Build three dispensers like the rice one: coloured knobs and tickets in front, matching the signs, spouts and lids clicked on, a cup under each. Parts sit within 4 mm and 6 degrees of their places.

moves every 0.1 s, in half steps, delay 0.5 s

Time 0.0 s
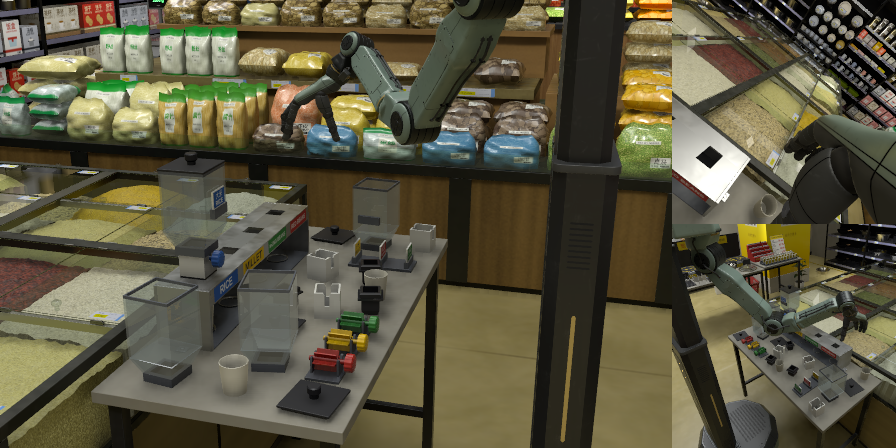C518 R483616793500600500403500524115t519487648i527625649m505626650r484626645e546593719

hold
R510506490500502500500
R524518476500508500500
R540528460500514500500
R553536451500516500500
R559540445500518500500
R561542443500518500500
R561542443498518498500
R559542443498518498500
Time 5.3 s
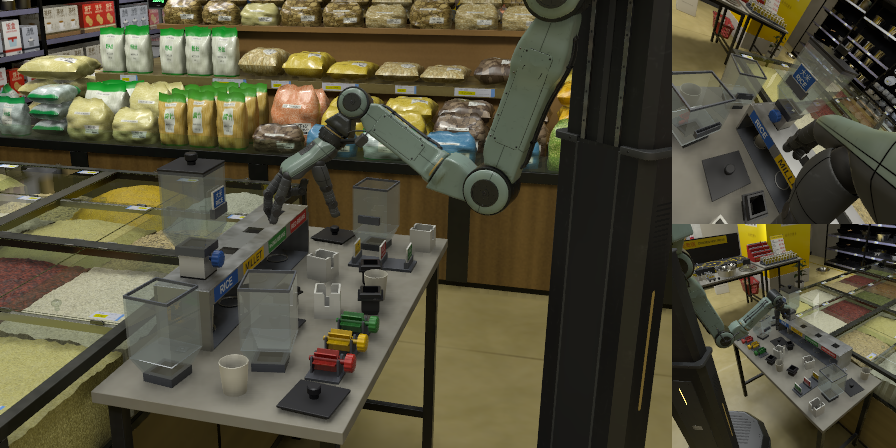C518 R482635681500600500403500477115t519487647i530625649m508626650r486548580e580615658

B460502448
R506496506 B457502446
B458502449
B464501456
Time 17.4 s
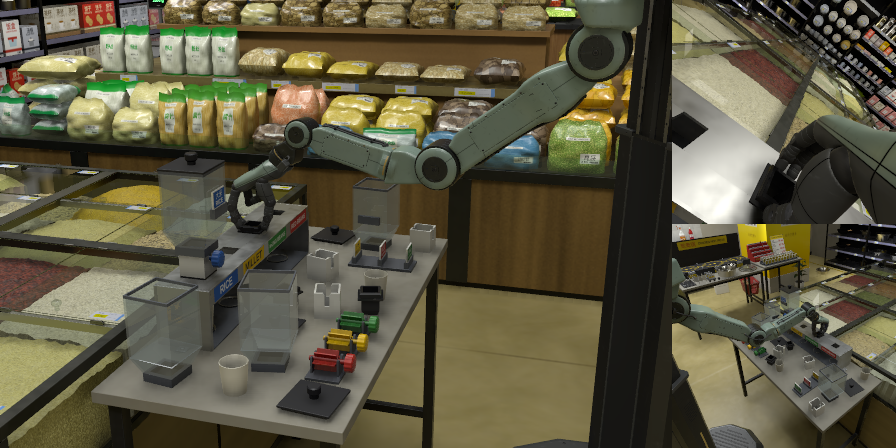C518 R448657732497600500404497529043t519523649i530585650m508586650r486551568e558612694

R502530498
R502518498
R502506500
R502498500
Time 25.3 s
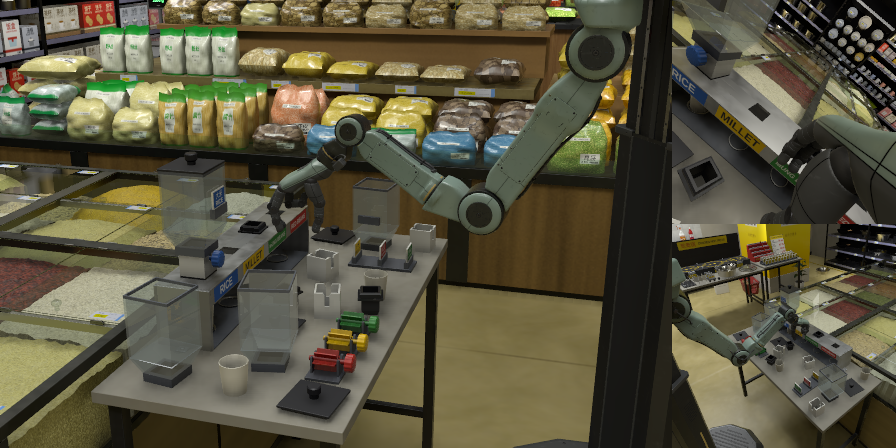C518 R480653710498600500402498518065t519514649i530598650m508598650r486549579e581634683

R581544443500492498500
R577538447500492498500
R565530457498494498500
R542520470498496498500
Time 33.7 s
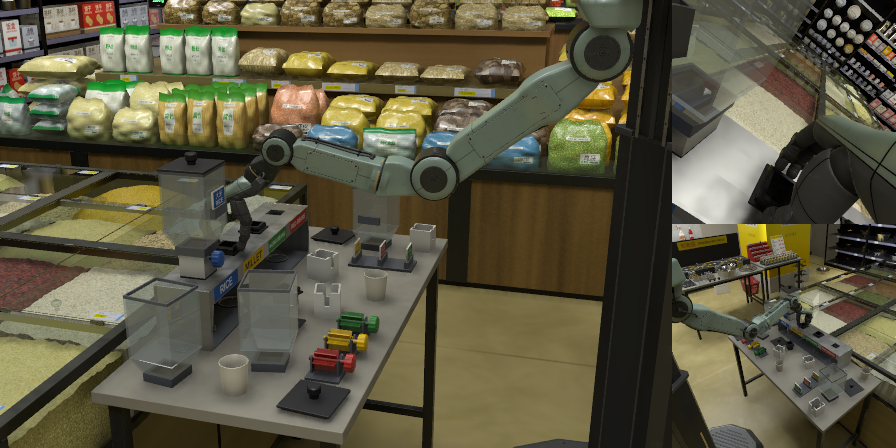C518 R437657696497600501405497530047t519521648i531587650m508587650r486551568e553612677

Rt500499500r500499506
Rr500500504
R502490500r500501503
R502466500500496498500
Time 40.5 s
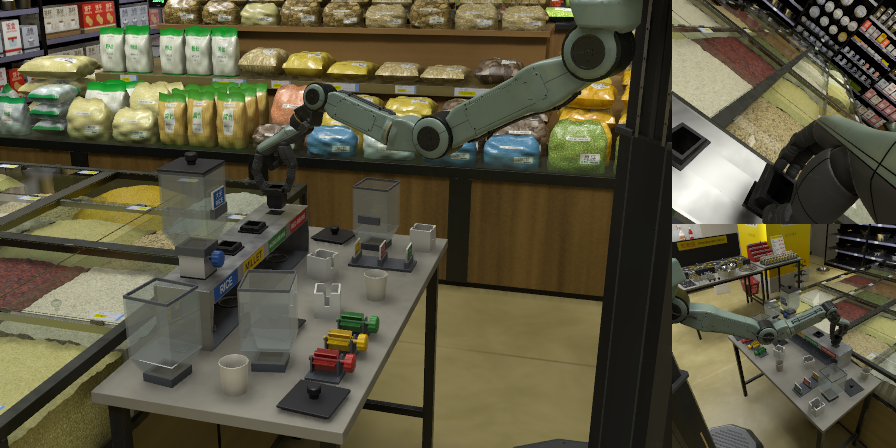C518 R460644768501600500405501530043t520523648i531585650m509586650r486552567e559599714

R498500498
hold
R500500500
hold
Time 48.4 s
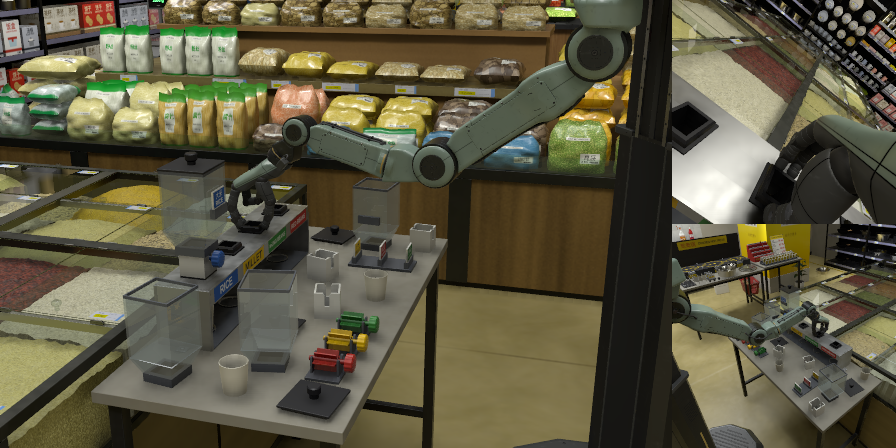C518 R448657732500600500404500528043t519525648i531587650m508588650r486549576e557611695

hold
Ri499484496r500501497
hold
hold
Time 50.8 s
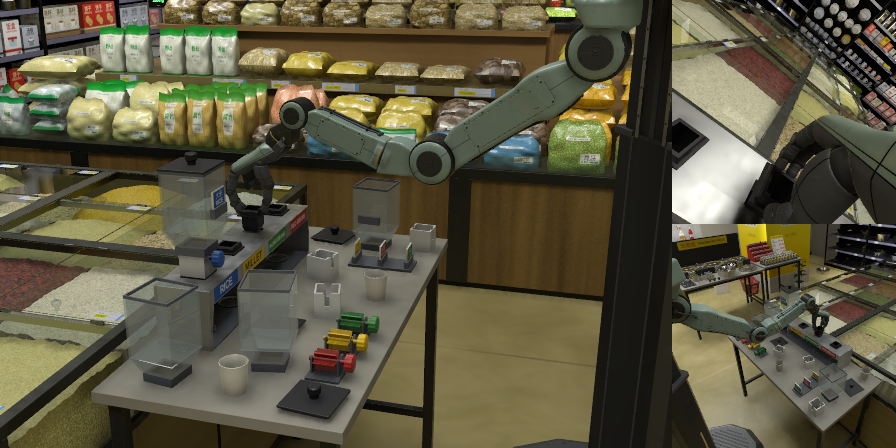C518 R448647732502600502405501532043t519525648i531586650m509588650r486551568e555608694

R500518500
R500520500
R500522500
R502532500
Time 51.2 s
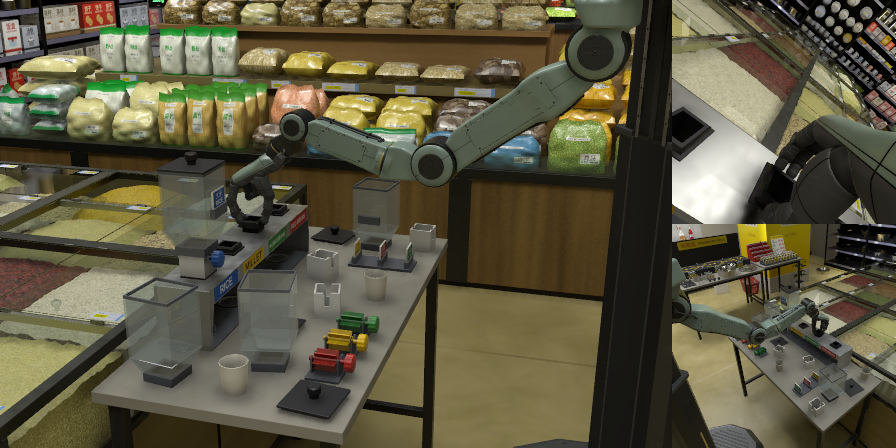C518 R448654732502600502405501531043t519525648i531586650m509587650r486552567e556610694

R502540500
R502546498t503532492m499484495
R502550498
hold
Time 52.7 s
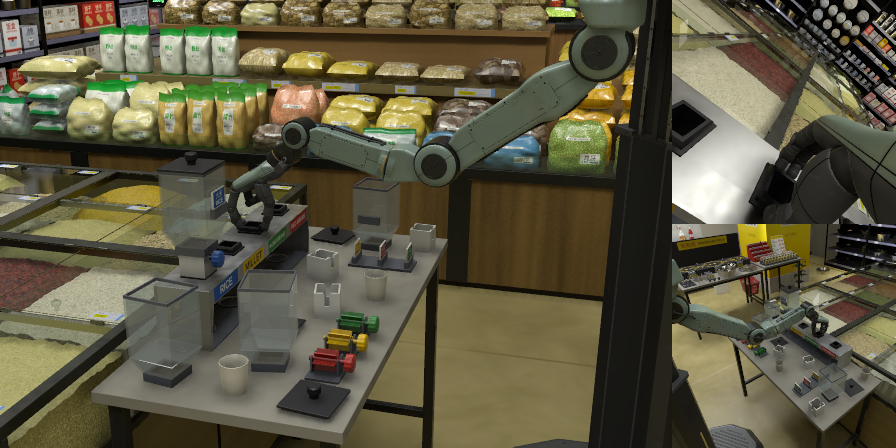C518 R448658732500600503405499532043t519523648i531585649m508586649r486552567e556610694

hold
R502494500t501516497i499492499m500491498
Rt500499500i500499500m500499500
Ri500501500m500501500
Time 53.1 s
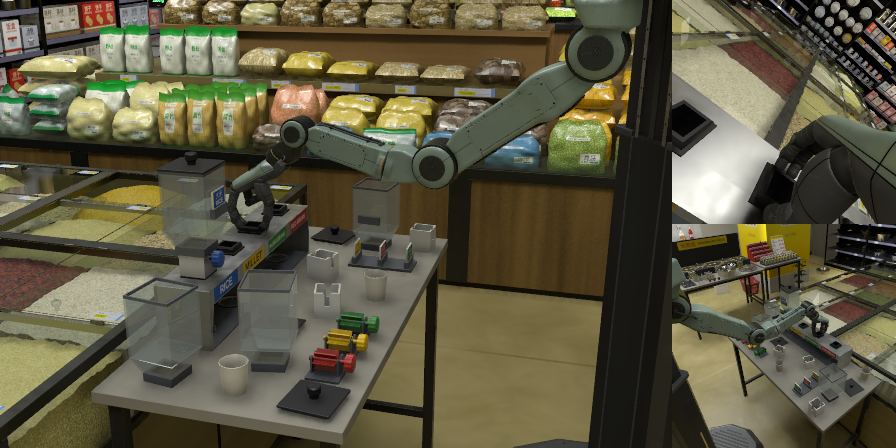C518 R448657732501600502405501531043t519524649i531586650m508587650r486552567e557611694

hold
Rt500499500m500501500
Ri500501500m500502500
Rt500495500i500505500m500505500r500500501
Rt500493500i500510500m500508500r500498506
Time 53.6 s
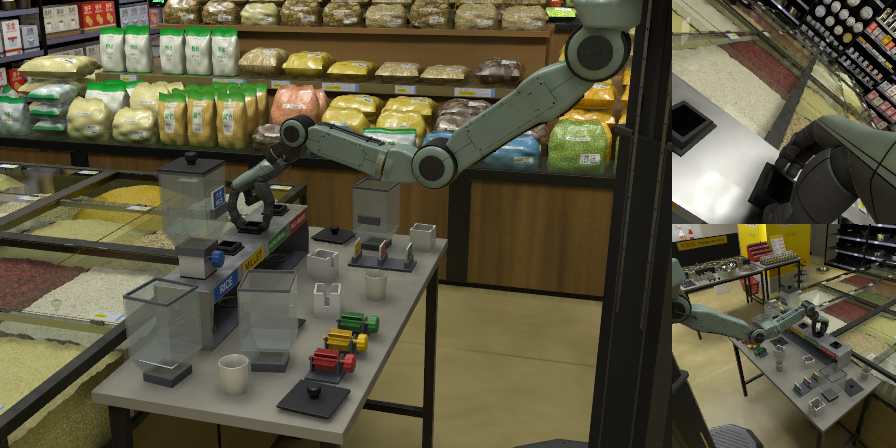C518 R448657732502600502405501531045t519523649i531587650m509588651r486552567e557611694

Rt500491500i500511500m500509500r500497508
Rt500490500i500510500m500510499r500497508
Rr500499506
Rr500500504
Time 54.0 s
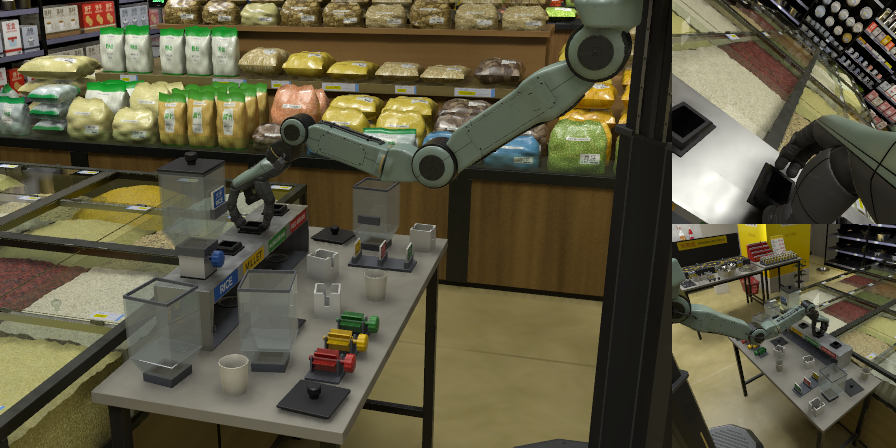C518 R448656732502600502405501531048t519522649i531588650m509590650r486552567e556610694

hold
Rr500500502
R502484500500502500500
R502458500498506500500
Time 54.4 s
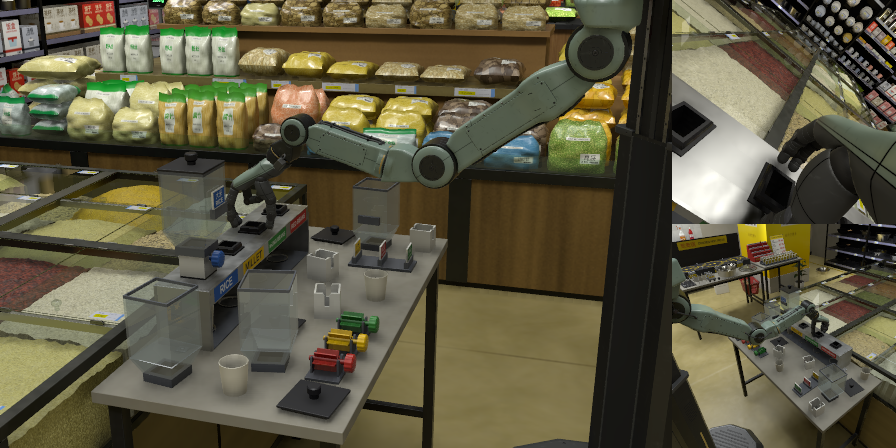C518 R448656732502600502405501531071t519511649i531601650m509602650r486548576e556610694

R518448502498514502500
R550458507496524504500
R576478511494530504500
R594496513494530502500
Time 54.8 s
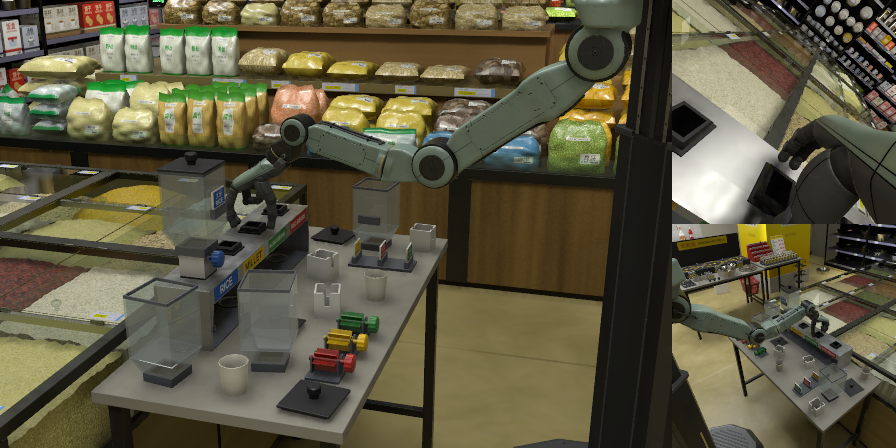C518 R449656732502600502405501532075t519509649i531603650m509604650r486548579e556610694

R606510513494528502500
R610518515496526502500
R608522515496524502500
R608522515494524502500
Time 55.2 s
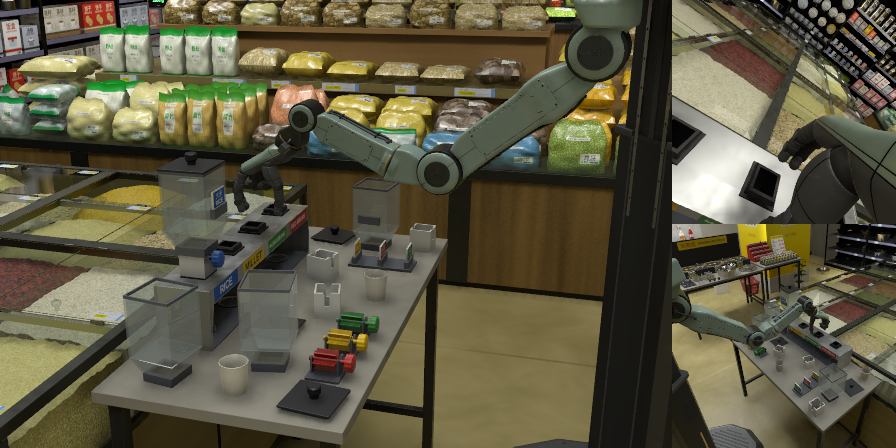C518 R455647733499600500410499544076t519509649i531603650m509604650r486548580e559614693

R610522517494524502500
R610520517496526502500
R608518517496528502500
R608514519496528502500
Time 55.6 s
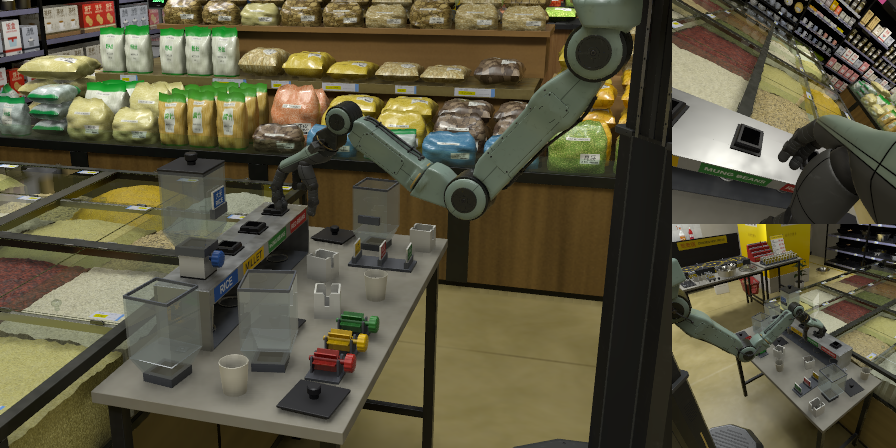C518 R478648736495600497421498562076t519509649i531603650m509604650r486548580e575628690

R608514523496530504500
R608514529496532504500
R606514533496534504500
R598514539496536506500
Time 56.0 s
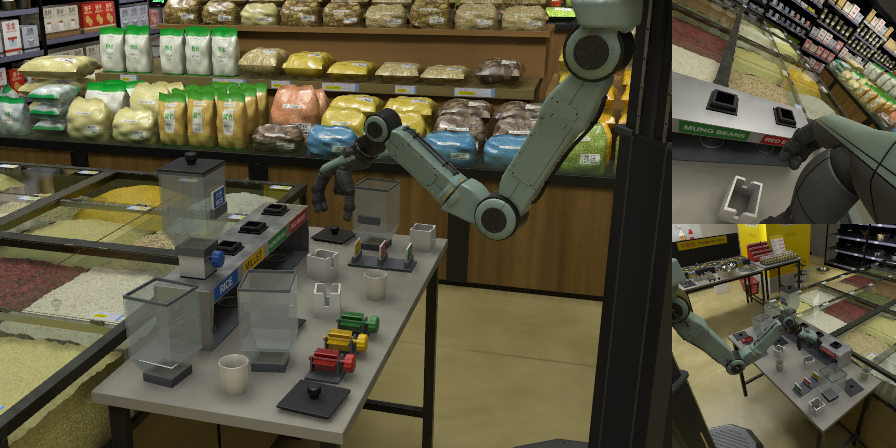C518 R501652740491599495435498576076t519509649i531603650m509604650r486548580e591638686

R589518547498536506500
R579520553498536506500
R569520559498538508500
R559522563498538508500
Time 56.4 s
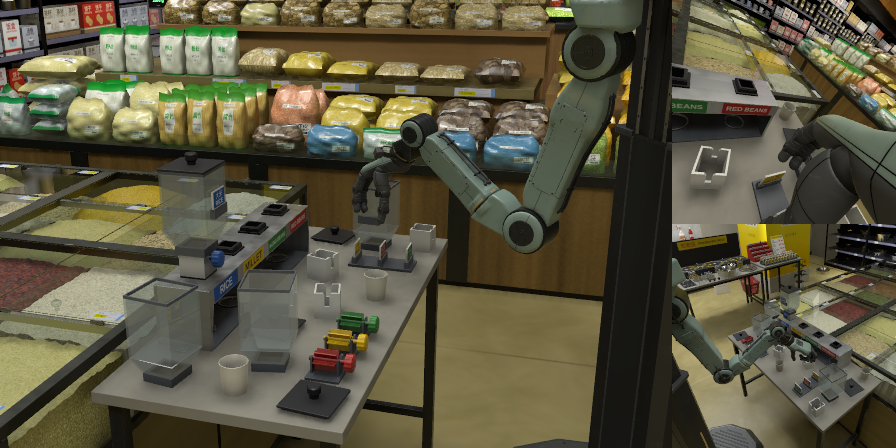C518 R524655746486599494454498589076t519509649i531603650m509604650r486548580e607644681

R551526565500538506500
R545530569502538506500
R539532570502538508500
R533532572502538508500
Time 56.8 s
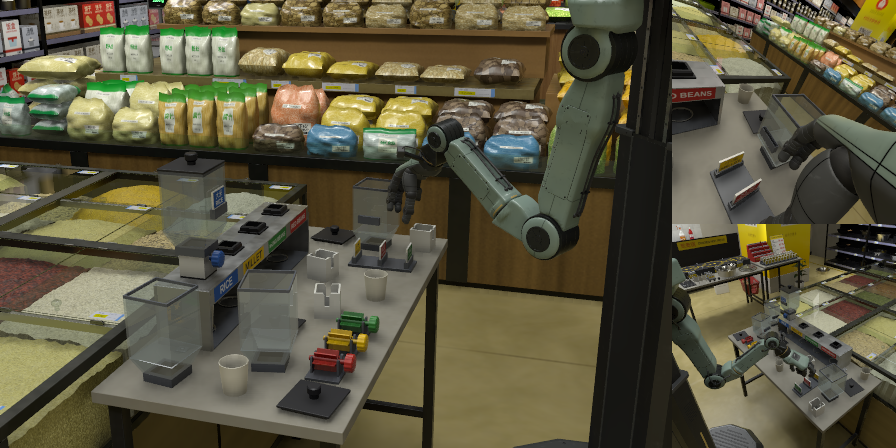C518 R543658757478598496480499598076t519509649i531603650m509604650r486548580e617647677

R529532570502536506500
R525532564502532506500
R517526550502524506500
R508514524502514502500
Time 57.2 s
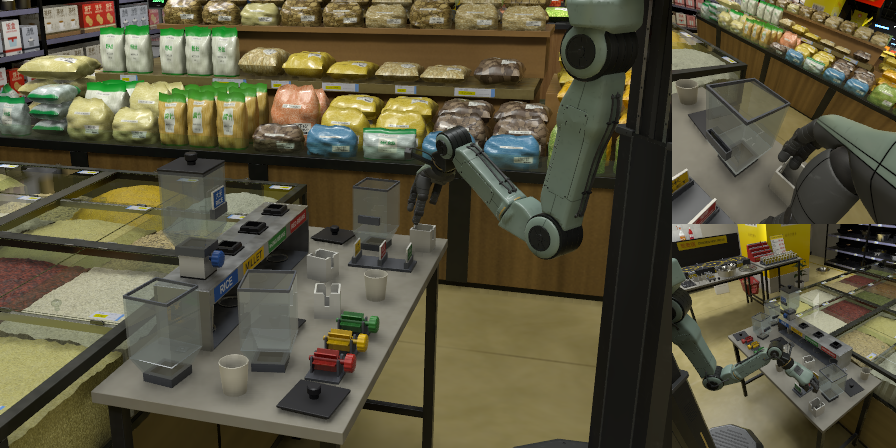C518 R553664772472596503509500600076t519509649i531603650m509604650r486548580e619647677

R502502506
hold
hold
R500528498t500502500i499497500m500497500
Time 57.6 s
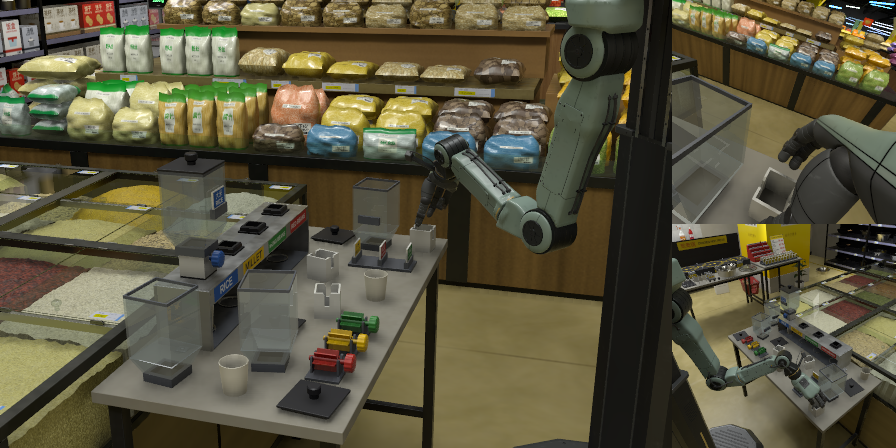C518 R559671787468594510533501594076t519509649i531603650m509604650r486548580e617646682

R498552498502498500500t500505500i499495500m500495500
R498552498i500495500
R500538498t500504500i500495500m500495500
R502520498t500504500i500495500m500495500
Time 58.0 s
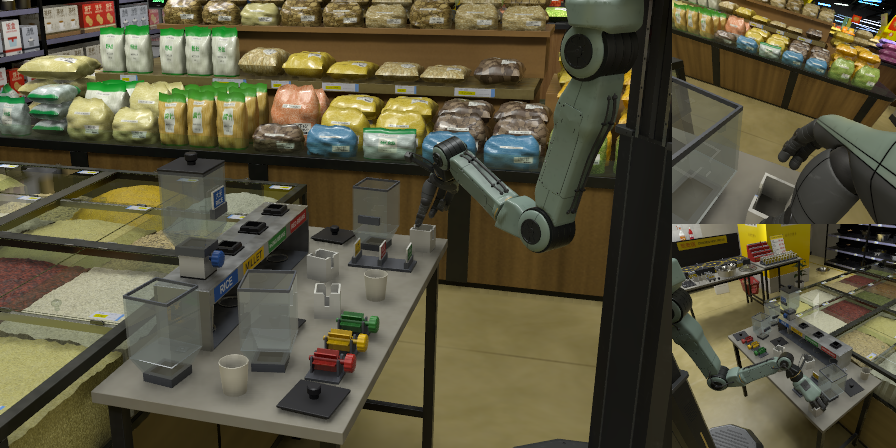C518 R560672788468594512537500593076t519509649i531603650m509604650r486548580e616645684

R500506500t500504500i500495500m500495500
Rt500504500i500495500m500495500
Rt500504500i500495500m500495500
Rt500504500i500499500m500495500
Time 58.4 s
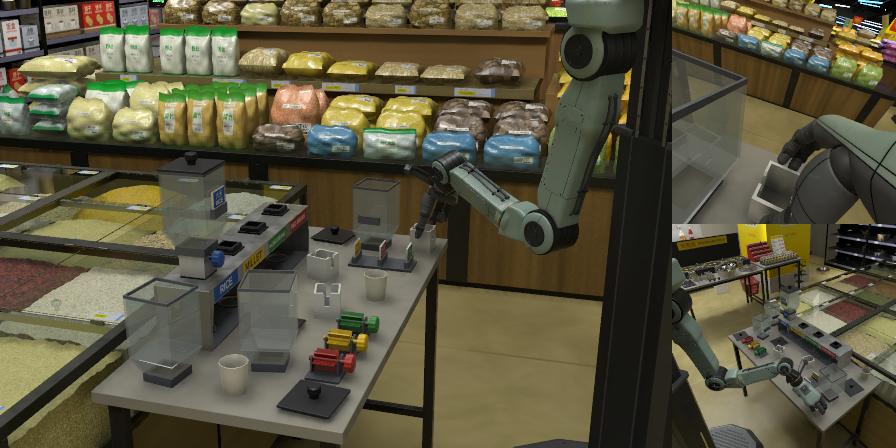C518 R559681788468594513536500593067t519513649i531598650m509599650r486548580e618646682

Rt500501500i500499500m499500500
Rt501510499i500495499m500497499r500500498
Rt501520497i499490498m500492498r500500496
Rt502526495i499487498m500488497
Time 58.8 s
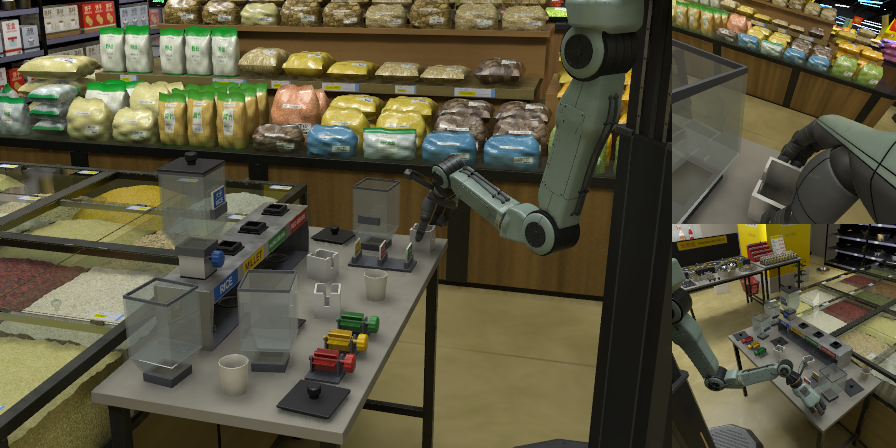C518 R559683788468594513536499593056t519517649i531592650m508593650r486548580e618646681

R500494500r500500496
R500472500t502526495i499485498m499487497r500500497
R500444498r500500497
R496418492r500501497
R492404486
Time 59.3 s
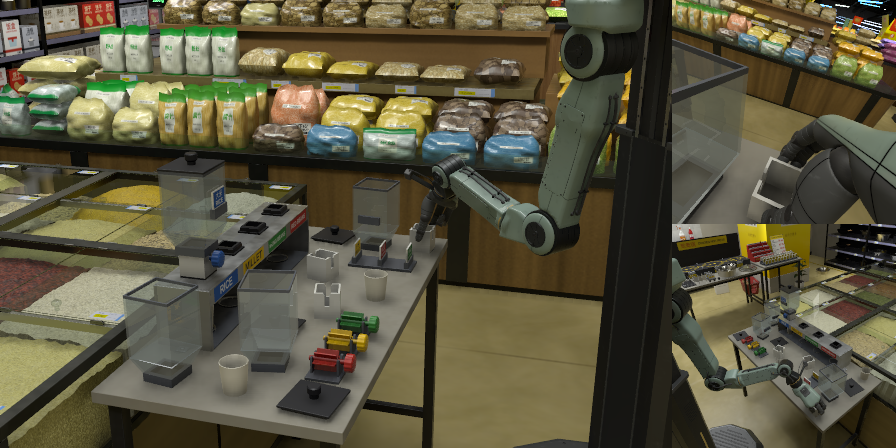C518 R559683788468594513536499593053t519519649i531591650m509591650r486548577e618646681

R488398480r500501497
R482398474
R476400470r500501497
R468404468500498500500
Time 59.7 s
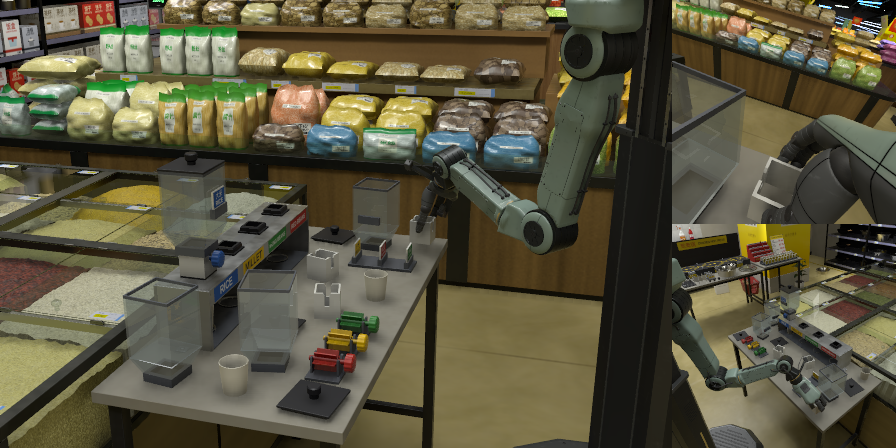C518 R559674788468594513536499593052t519519649i531590650m508591650r486548573e617646682

R454412465
R440422465r500502499
R424440469498498498500
R410460473
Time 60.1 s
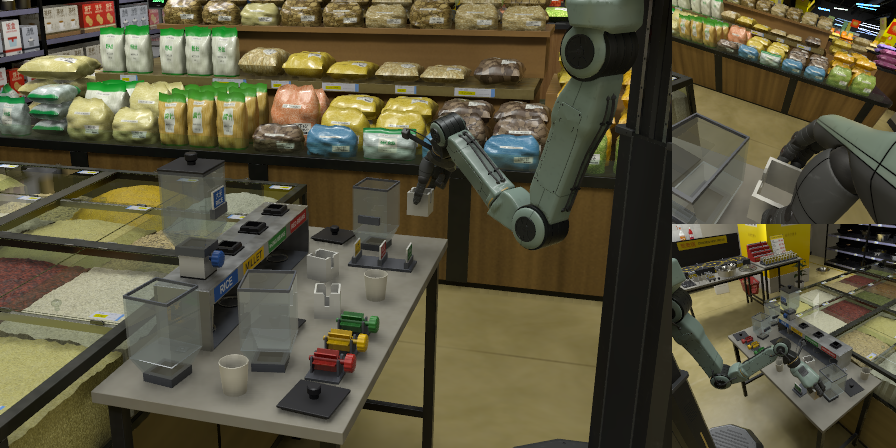C518 R556652783468594514537499593052t519519649i531590650m508590650r486550570e613644686

R400480479500496500500
R396492485500496502500
R396502489
R394506491500496500500
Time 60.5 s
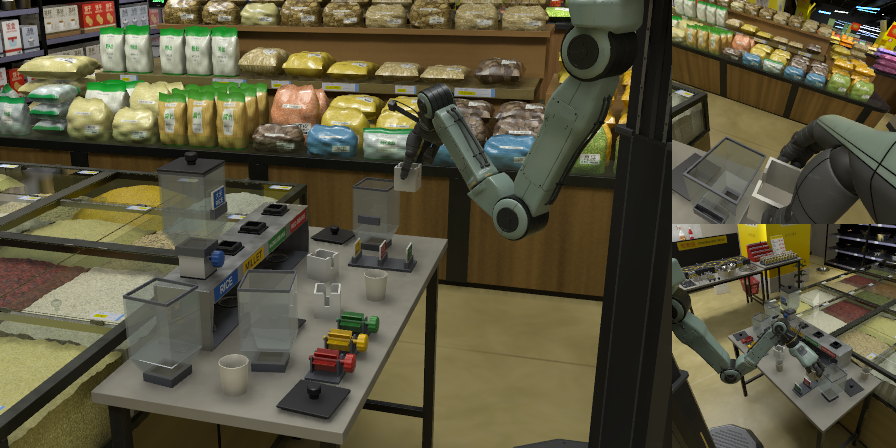C518 R545634775468594514536499593052t519519649i531590650m508590650r486552568e603641692

R394512493
R396514495500498502500
R398518495500498502500
R398518497500496502500
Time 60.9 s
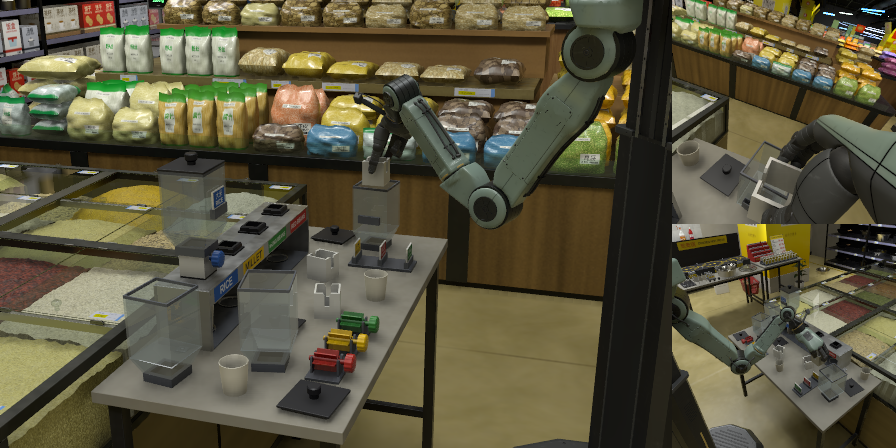C518 R523630771468594513534499594052t519519649i531590650m508590650r486552567e590635694

R398520497
R398522495500498502500
R404522495500498502500
R410520497
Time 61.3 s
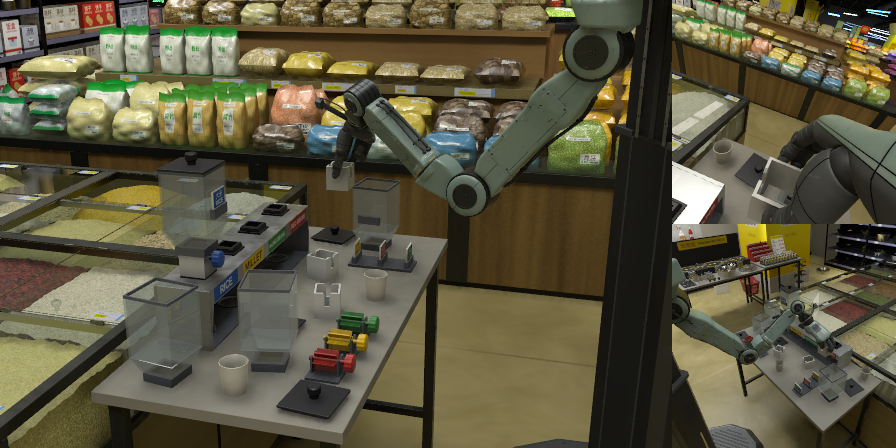C518 R500633769468594512532499595052t519519649i531590650m508590650r486552567e577627695

R420516497500498502500
R432514497
R458510500
R484504502
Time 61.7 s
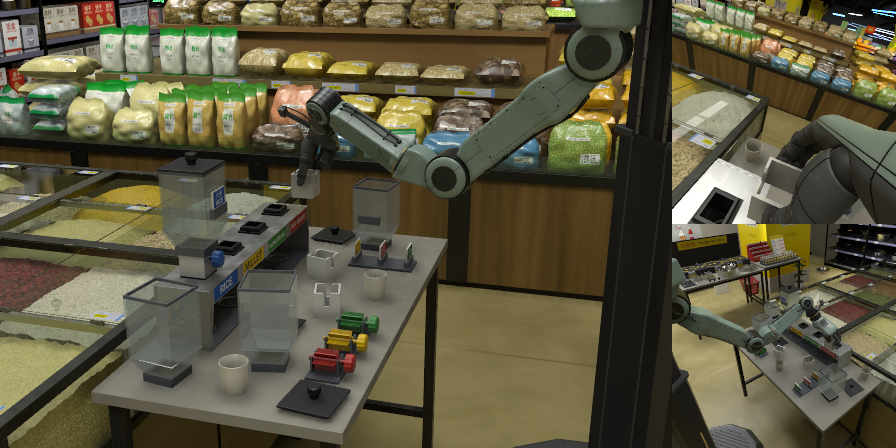C518 R478638768468594511530499595052t519519649i531590650m508590650r486552567e564617696

R498500502
hold
hold
hold
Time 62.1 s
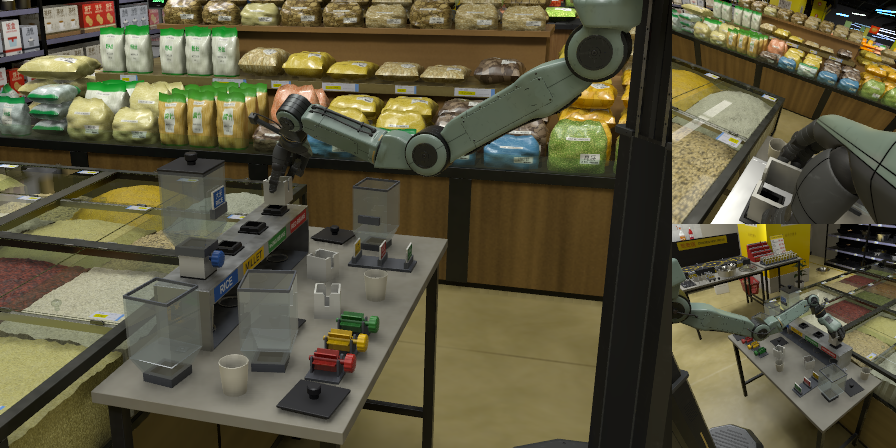C518 R461642767468594510530500596052t519519649i531590650m508590650r486552567e553605697

hold
R502500502
hold
R500500500
hold
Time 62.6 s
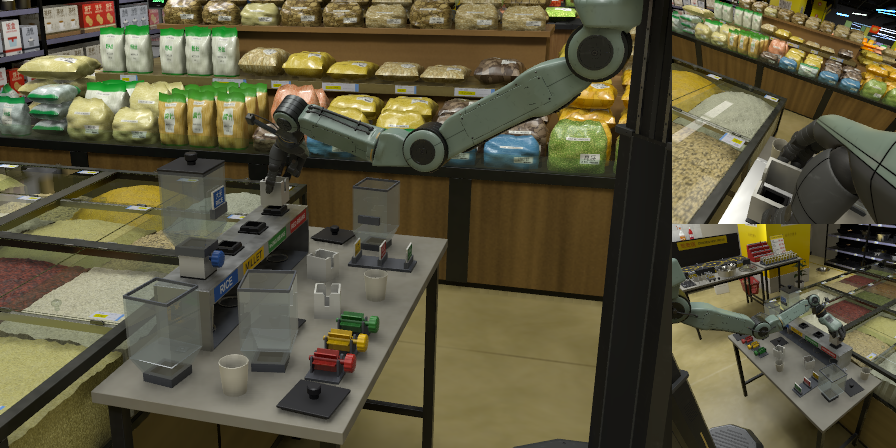C518 R460642767467594510529500596052t519519649i531590650m508590650r486552567e552603697

hold
R500502502502500500500
R500506502502502500500
R500512500
R498516500
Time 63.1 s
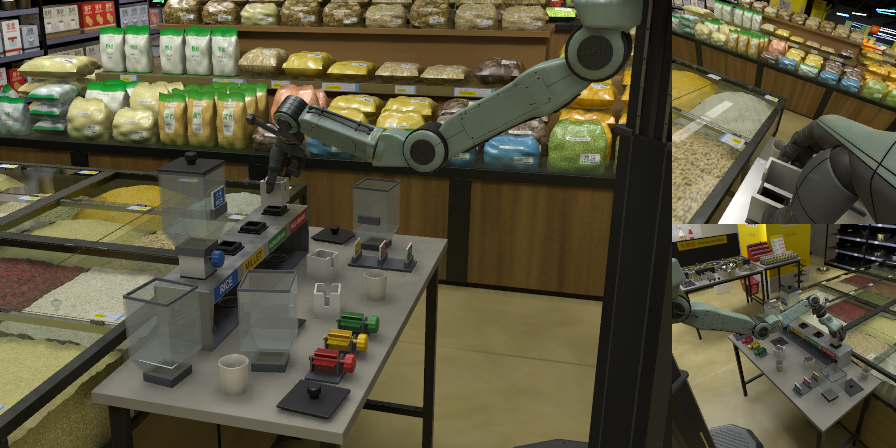C518 R460642768467594510529500596052t519519649i531590650m508590650r486552567e552603697

R500518500
R500516500
R502516500
R502514500
R500508500
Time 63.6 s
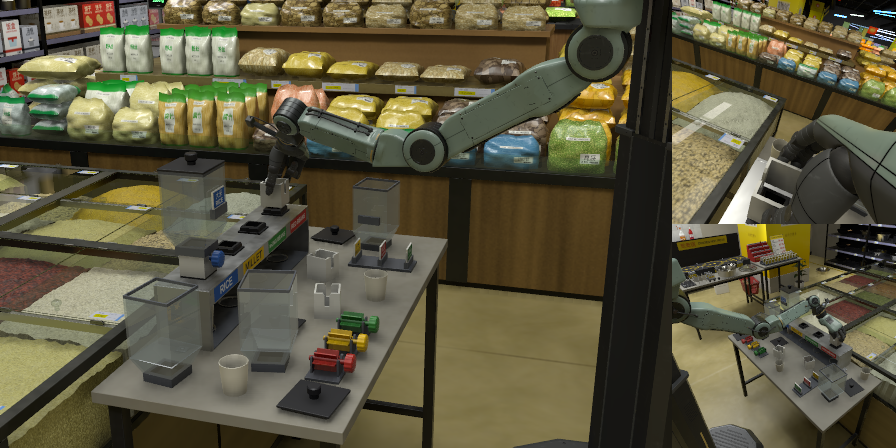C518 R460644768468594512530499595052t519519649i531590650m508590650r486552567e552603697

hold
hold
R500504500t501514499i499493499m500493499
Rt501500500i500499500m500499500
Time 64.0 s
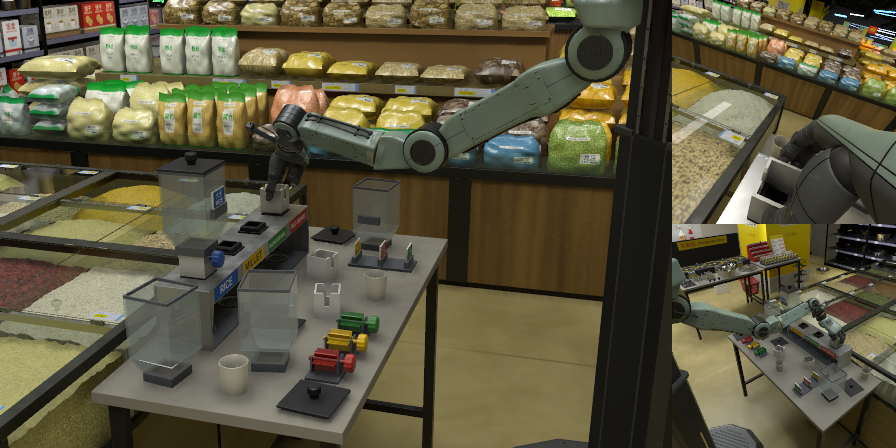C518 R460647768468594511530499595052t519519649i531590650m508590650r486552567e552603697

Rt500499500i500501500m500501500
hold
Rt499500500i500501500m500501500
Ri500501500m500501500
Rt500496500i500505500m500505500r500500501
Rt500492500i500510500m500509500r500498505
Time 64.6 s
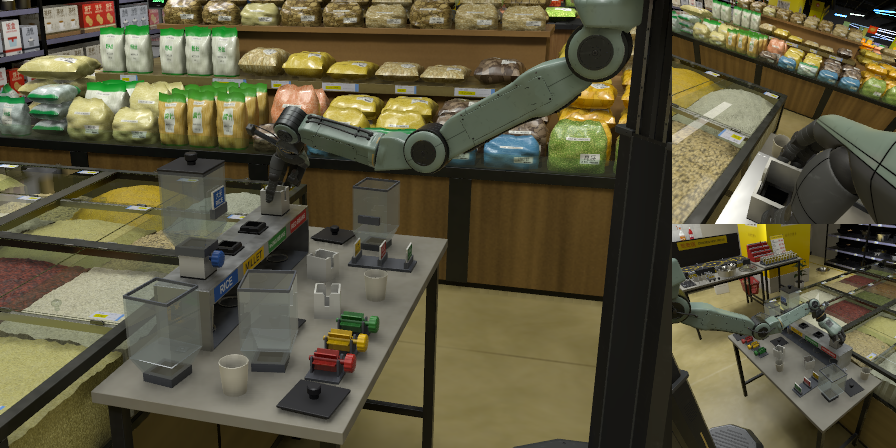C518 R460648768467594512530499595055t519517649i531591650m508591650r486552567e552603697

Rt501491500i500510500m500510500r500499506
Rt500496500m500506500r500499506
Rr500499506
Rt500501500r500498505
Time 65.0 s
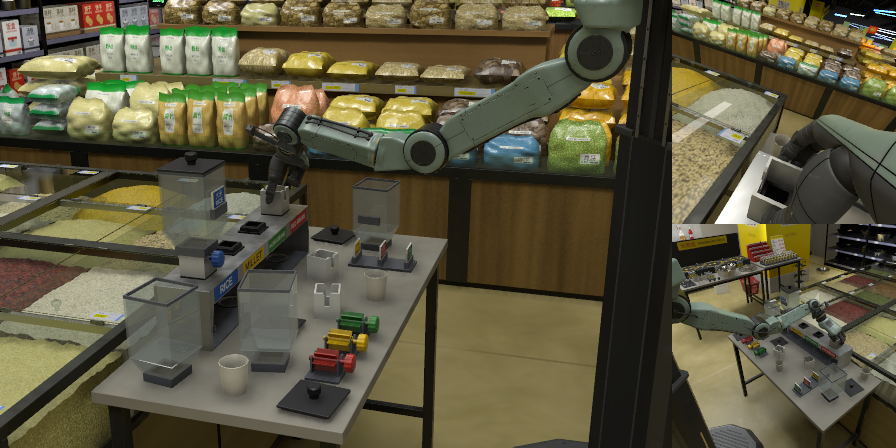C518 R460649768467594511530499595057t519516649i531593650m508593650r486552567e552603697

R500484500r500498504
R500458500
R510442488500504500500
R530440470500510500500
